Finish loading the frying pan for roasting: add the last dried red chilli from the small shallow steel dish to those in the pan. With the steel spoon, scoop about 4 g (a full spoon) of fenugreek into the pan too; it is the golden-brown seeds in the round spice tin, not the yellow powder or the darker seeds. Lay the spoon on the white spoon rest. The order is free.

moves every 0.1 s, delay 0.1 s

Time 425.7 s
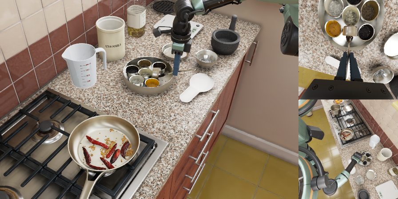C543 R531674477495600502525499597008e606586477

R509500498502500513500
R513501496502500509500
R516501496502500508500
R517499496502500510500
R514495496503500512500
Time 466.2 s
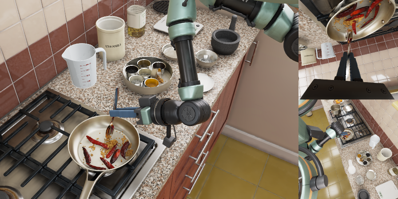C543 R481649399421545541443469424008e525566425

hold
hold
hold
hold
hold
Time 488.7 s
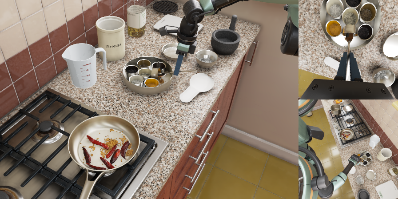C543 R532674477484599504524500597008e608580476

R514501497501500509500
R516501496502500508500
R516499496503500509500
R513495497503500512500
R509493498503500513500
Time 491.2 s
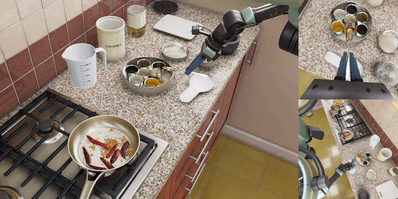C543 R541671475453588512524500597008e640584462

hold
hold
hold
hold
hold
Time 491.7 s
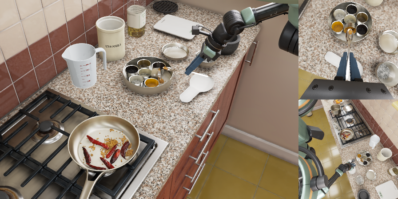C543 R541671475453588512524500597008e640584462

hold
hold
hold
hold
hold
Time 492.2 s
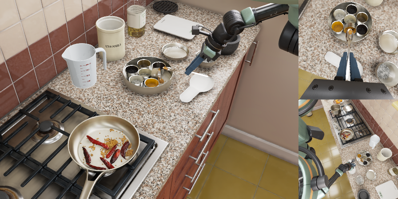C543 R541671475453588512524500597008e640584462

hold
hold
hold
hold
hold
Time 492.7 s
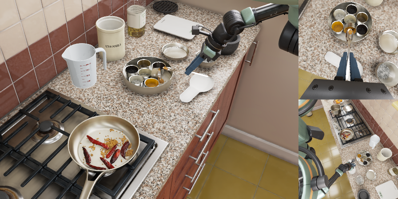C543 R541671475453588512524500597008e640584462

hold
R498499497500499501500
R496497492500497501500
R492495484500495501500
R488493477500493502500
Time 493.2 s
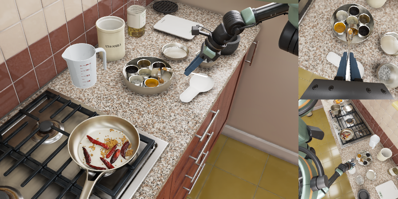C543 R540670472452587510521500598008e640584462

R483491471500491502500
R481491466500490502500
R480493463500489502500
R478494462500489501500
R478496462500489500500e470507518
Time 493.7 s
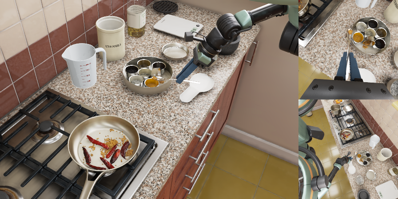C543 R530666454448585501503500600008e634586466

R477498461500488499500e465506517
R476499461500488499500e459507516
R476499461501488499500e455508514
R476499461501488498500
R476499460500488498500
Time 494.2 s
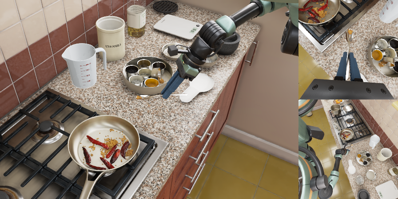C543 R517665433451587491481499598008e614590475

R475500460500488499500
R475499461499489498500
R478498466495491492500
R481497470491493485500
R485495477487496479500
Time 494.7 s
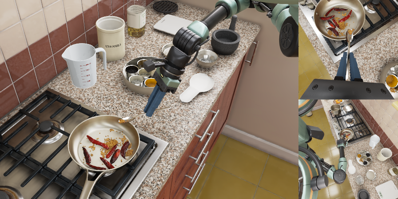C543 R504664412463590478462507592008e585593477

R488494483483499474500
R489494487481501472500
R490494488480503472500
R493494491478507474500
R497495494478512477500
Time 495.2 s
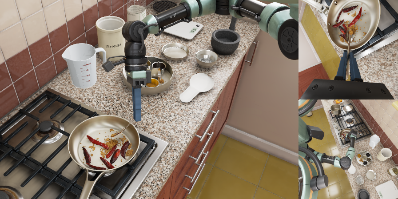C543 R497661404508584446478554581008e562596469

R498495497478515478500
R497496498478515478500
R497496499478515478500
R496496499478515478500
R496496500481513481500
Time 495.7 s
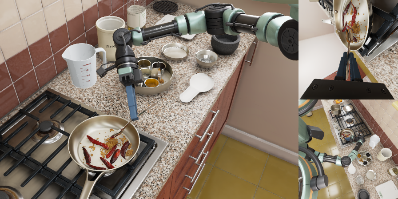C543 R496659402517547413527583550008e558610464

R497498500484511484500
R498499501489507488500
R498499501493504493500
R499499500497502497500
hold
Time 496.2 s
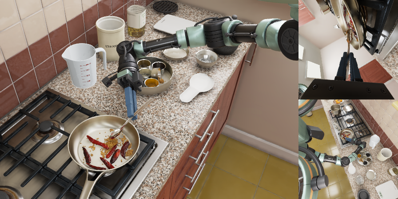C543 R494658402511522403552582524008e558620460

hold
hold
hold
hold
hold
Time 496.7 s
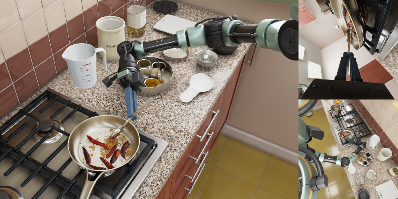C543 R494657402511522403552582524008e559620460

hold
hold
hold
hold
hold
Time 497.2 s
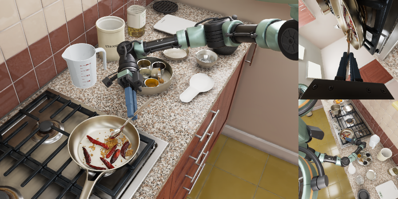C543 R494657402511522403552582524008e559620460

hold
hold
hold
hold
hold
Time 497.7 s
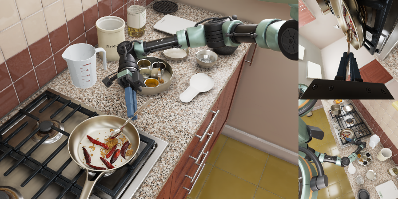C543 R494657402511522403552582524008e559620460

hold
hold
hold
hold
hold
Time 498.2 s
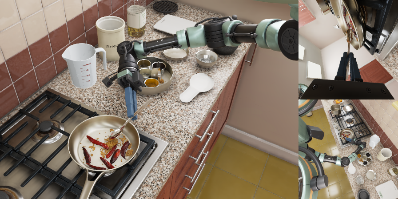C543 R494657402511522403552582524008e559620460

hold
hold
hold
R501497501503500500500
R502492502507499501500
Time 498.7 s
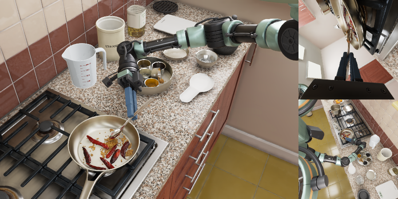C543 R494657402511522403552582525008e559620460

R505486503512497502500
R507481506518496503500
R512478511525495504500
R517478519529494505500
R524486530529494505500
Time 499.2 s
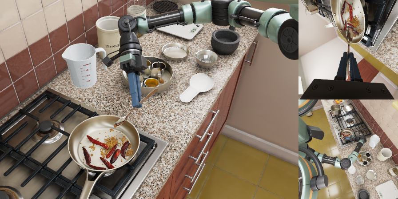C543 R499648407515555418545570555008e562605468

R528496539527494504500
R530501544527494504500
R531503545527494504500e527465507
R530505544525494503500
R529506543522495503500
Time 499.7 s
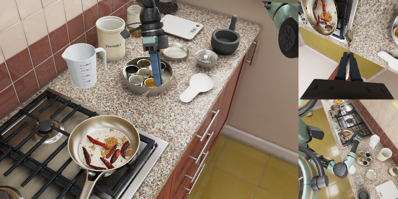C543 R515647429515590459532535588008e575580475

R528509544517496502500
R526511543513497502500
R524512543510498501500
R524512542507498501500
R523513541506499501500
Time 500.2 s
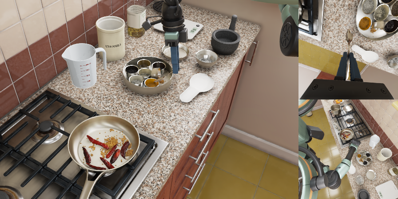C543 R529652453513598485526511596008e591571476

R523514541506499501500
R521514540506499500500
R516515537505499498500
R503519525503499495500
R491521512500499492500
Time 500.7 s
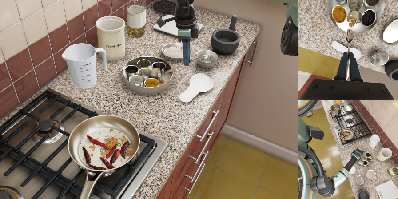C543 R540661474515599495524501597008e602572476

R486520505499500494500
R488518502500500498500
R490515502501500502500
R491512502501500504500
R492509502501500506500
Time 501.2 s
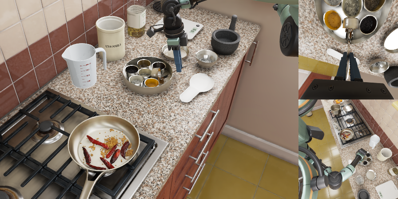C543 R534671477520598495524500597008e591579477

R492507502502500507500
R493505501502500507500
R495504501502500508500
R499503501503500511500
R502502500503500515500
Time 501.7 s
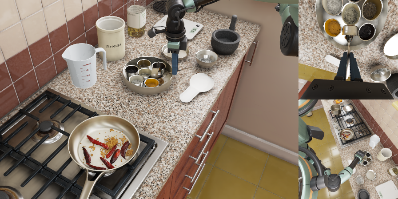C543 R530674478506600499524500597008e595581477

R504500499504500517500
R505500498504500516500
R509500497503500513500
R513500497502500510500
R516500496502500509500
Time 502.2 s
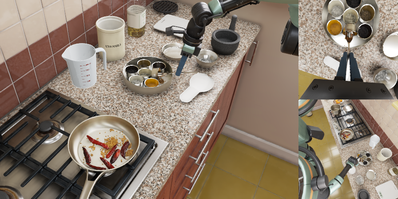C543 R534674477478597506524500597008e616582474

R517499496502500510500
R514496497502500512500
R510493498503500514500
R505493498503500511500
R501494499502500507500
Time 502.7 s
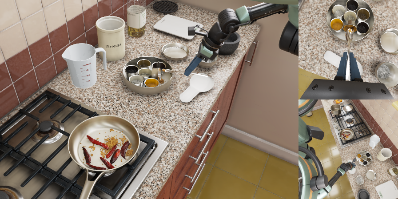C543 R541672475457590511524500597008e636585465

hold
R500499500
hold
hold
hold
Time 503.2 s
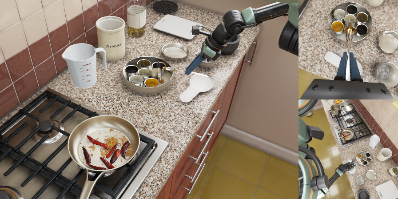C543 R541671475453588511524500597008e640586462

hold
hold
hold
hold
hold
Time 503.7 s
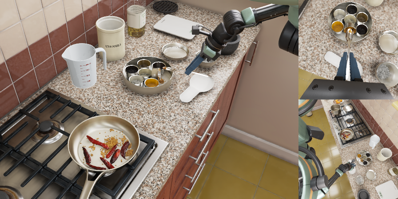C543 R541671475453588511524500597008e640586462

hold
hold
hold
hold
hold
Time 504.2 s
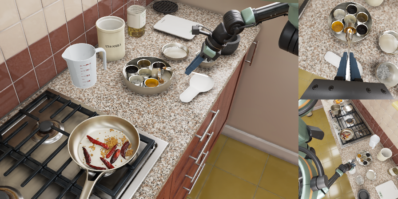C543 R541671475453588511524500597008e640586462

hold
hold
hold
hold
hold
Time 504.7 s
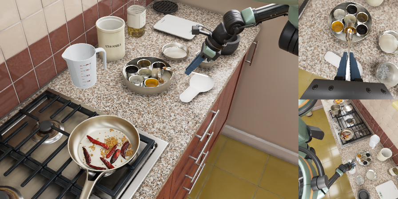C543 R541671475453588511524500597008e640586462

hold
hold
hold
hold
hold
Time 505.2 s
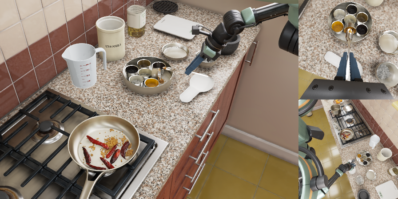C543 R541671475453588511524500597008e640586462

hold
hold
hold
hold
hold
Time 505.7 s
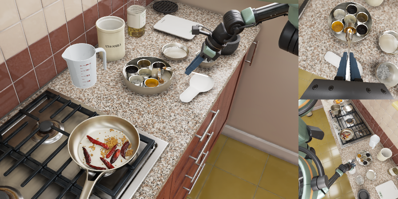C543 R541671475453588511524500597008e640586462

hold
hold
hold
hold
hold
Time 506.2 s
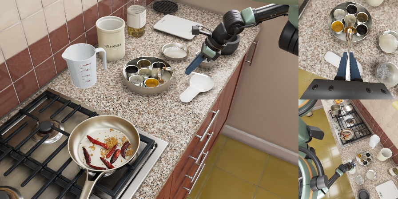C543 R541671475453588511524500597008e640586462

hold
hold
hold
hold
hold
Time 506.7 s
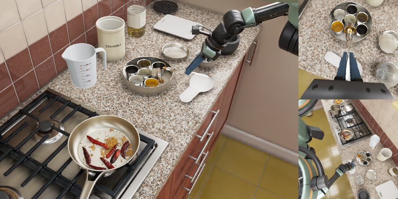C543 R541671475453588511524500597008e640586462

hold
hold
hold
hold
hold
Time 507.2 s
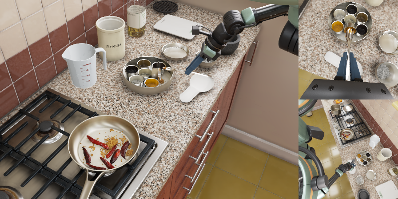C543 R541671475453588511524500597008e640586462

hold
hold
R498499497500499501500
R496497492500497501500
R492495484500495501500
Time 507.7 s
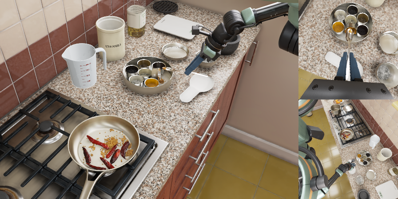C543 R541670474452587511523500597008e640586462

R488493477500494502500
R484492470500492502500
R481491466500490502500
R479492464500489502500
R478494463500488501500
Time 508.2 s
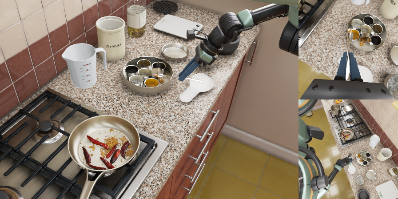C543 R532666459449586504508500600008e637587464

R478496461500488500500
R477498461500488499500
R476499461500488499500
R476499460501489498500
R476499460501489498500
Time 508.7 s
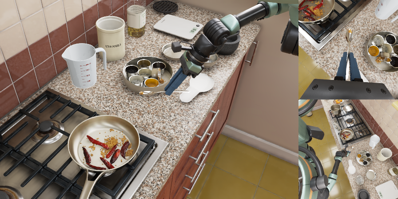C543 R519665437450586492485500599008e620592473

R476500461500488499500e449505508
R475500461500488499500
R475499461499489498500
R478498465495491492500
R482497470491493485500
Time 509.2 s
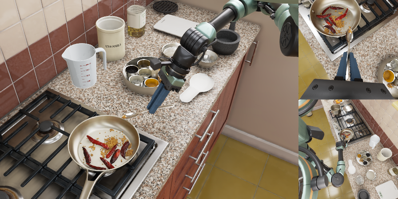C543 R506665415458589482464502593008e591596477

R485495477487496479500
R488494483483499474500
R489494487481501472500
R490494488480503472500
R493494490478507474500
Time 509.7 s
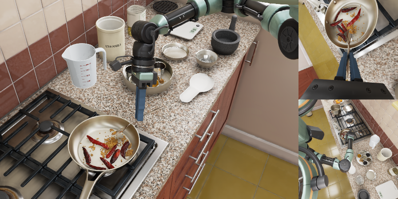C543 R498662405500589453471544585008e566596471

R496495494478512477500
R498495497478515478500
R498495499478515478500
R497496499478515478500
R496497499478515478500
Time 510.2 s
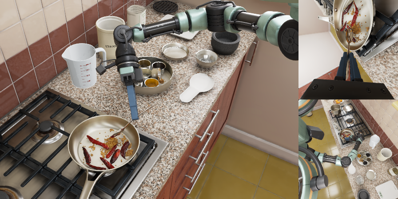C543 R496659402518555419517580558008e558609465

R496497500481513481500
R497497501484510484500
R498498500489507489500
R498500500493505493500
hold
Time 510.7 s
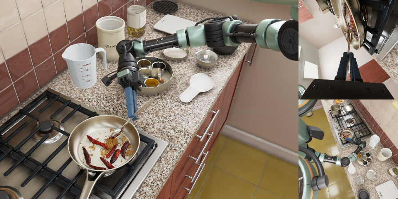C543 R494658402512523403550583526008e559620460

hold
R500500500500500500500
hold
hold
R501500500502499501500
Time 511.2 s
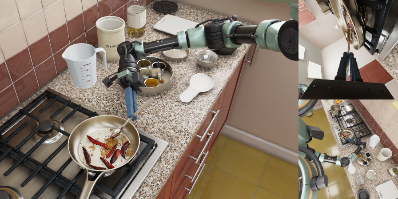C543 R494658402510521403552582524008e559621459

R503500499505497503500
R504499499511495507500
R506499499517493512500
R508499499522490515500
R509499499526488518500
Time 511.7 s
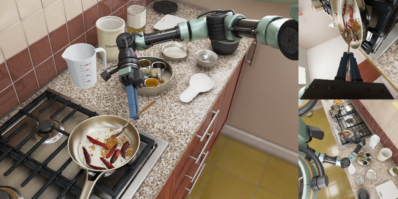C543 R496657402515543411538581545008e560615463

R509499500529487520500
R508497500530487521500e502460511
R508496501530486520500e500459507
R507495501530486520500
R506495501530487520500
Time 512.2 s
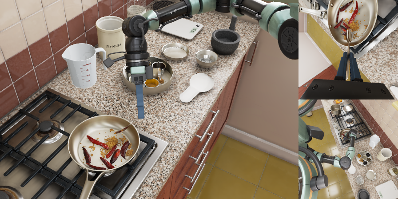C543 R501656402507588453494548588008e562594470

R507494503530488520500
R510497511525500517500
R515502521518516513500
R518506529510527510500e519490507
R518509531504532508500
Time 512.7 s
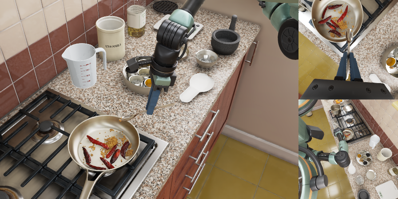C543 R507655409479598498491500600008e561571468

R518510532501534506500
R519509532500535505500
R520509531500535504500
R520508530501535503500
R519507529501536501500
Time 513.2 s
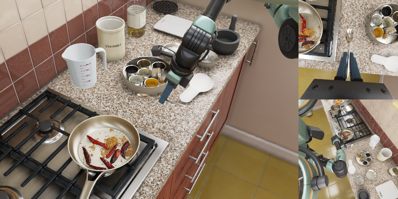C543 R518660426473595517554500584008e574574474

R520507528500535500500
R521507528500535500500
R521507528501535500500
R520507527501535499500
R520508527501535499500
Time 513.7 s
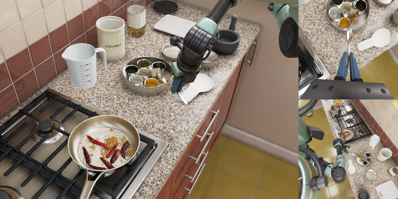C543 R529664442489595530595500532008e582580476

R521509526502535500500
R521510526503535500500
R520511525503534499500
R520511524503533499500
R517509521503529499500
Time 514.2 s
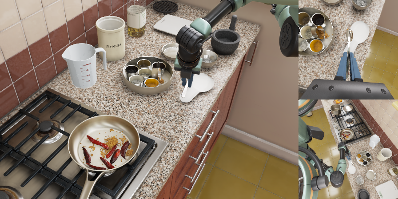C543 R540670456513593533594499466008e589586477

R514507517502523499500
R510506511501516499500
R506503507501510500500
R503501503501505500500
hold
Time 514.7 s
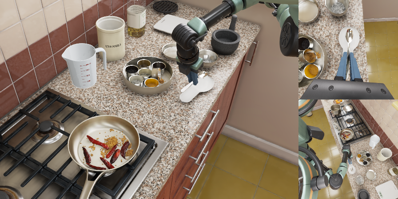C543 R546673463525592530577500437008e593589477

hold
hold
R499505500501500500500
R499511500501500499500
R498516500502500499500
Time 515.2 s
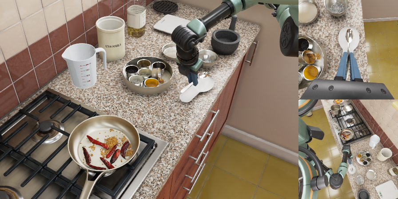C543 R546675463525592531577500436008e593590477

R498518500502500499500
R499515500
R500510500
R500507500
R500505499
